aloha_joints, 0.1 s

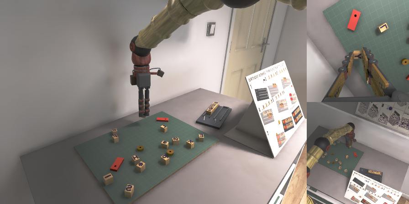R joints 14 58 13 48 0 60 -70, 814 -188 80, 0 0 -100, -83 56 0, 23. Torso joints 244. Base. Camera 307 345 445, 59 -70 -40, -77 -64 -1
[0.237, 1.015, 0.225, 0.835, 0.000, 1.055, -1.219, 0.18, 0.244, 0.000, 0.000, 0.000]

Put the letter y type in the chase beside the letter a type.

[0.287, 0.948, 0.260, 0.906, -0.001, 1.018, -0.937, 0.15, 0.244, 0.000, 0.000, 0.000]
